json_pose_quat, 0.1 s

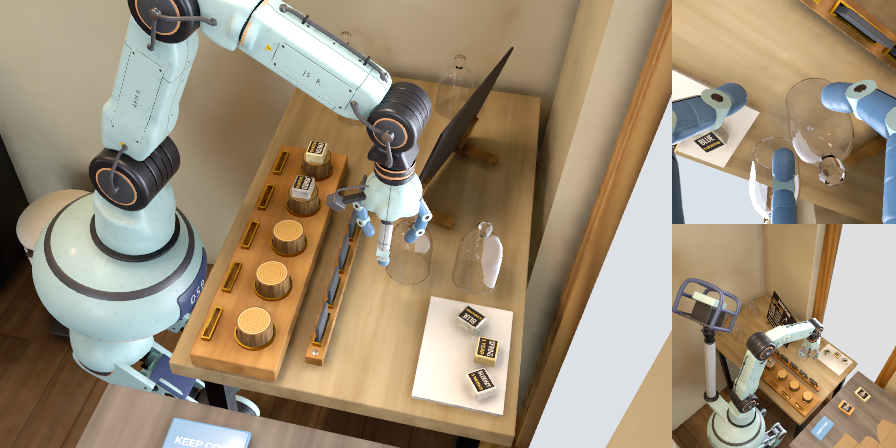R 423 -63 137, -1 1 -100, -2 100 1, 58, tips 0 -37 146, 32 18 146, -32 18 146. Base. Camera 524 -864 1013, -16 67 -72, 97 23 0
{"arm": {"position": [0.423, -0.063, 0.137], "rotation": [0.005, 0.012, -1.000, -0.006], "gripper": 0.058, "thumb": [0.000, -0.037, 0.146], "index": [0.032, 0.018, 0.146], "middle": [-0.032, 0.018, 0.146]}, "base": [0.000, 0.000, 0.000]}

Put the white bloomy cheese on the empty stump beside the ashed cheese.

{"arm": {"position": [0.472, -0.102, 0.136], "rotation": [0.004, 0.016, -1.000, -0.001], "middle": [-0.033, 0.019, 0.146]}}
